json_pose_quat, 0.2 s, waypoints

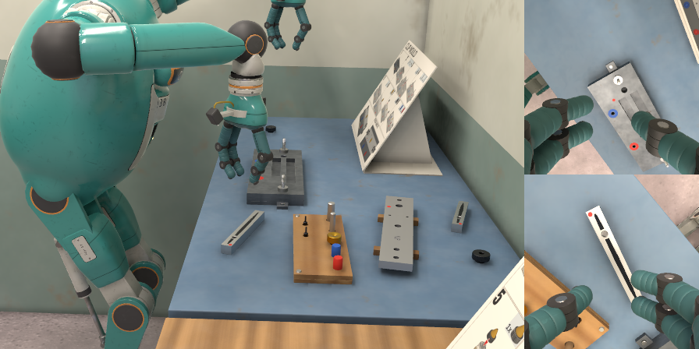R 362 -457 134, 0 -1 -100, -73 68 0, 30, tips 0 -24 146, 12 23 146, -12 23 146. L 451 38 295, 1 -1 -100, 82 -57 1, 30, tips 0 24 145, 12 -22 147, -12 -22 147. Base. Camera 391 -1570 533, 0 94 -34, 100 0 2
{"right": {"position": [0.362, -0.457, 0.134], "rotation": [0.003, 0.398, -0.917, 0.002], "gripper": 0.030, "thumb": [0.000, -0.024, 0.146], "index": [0.012, 0.023, 0.146], "middle": [-0.012, 0.023, 0.146]}, "left": {"position": [0.451, 0.038, 0.295], "rotation": [0.005, 0.887, 0.461, 0.001], "gripper": 0.030, "thumb": [0.000, 0.024, 0.145], "index": [0.012, -0.022, 0.147], "middle": [-0.012, -0.022, 0.147]}, "base": [0.000, 0.000, 0.000]}

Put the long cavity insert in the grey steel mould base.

{"right": {"position": [0.360, -0.450, 0.094], "rotation": [-0.002, 0.500, -0.866, 0.001], "thumb": [0.000, -0.024, 0.145], "index": [0.012, 0.022, 0.146], "middle": [-0.012, 0.022, 0.146]}, "left": {"gripper": 0.029, "thumb": [0.000, 0.024, 0.146], "index": [0.012, -0.023, 0.147], "middle": [-0.012, -0.023, 0.147]}}
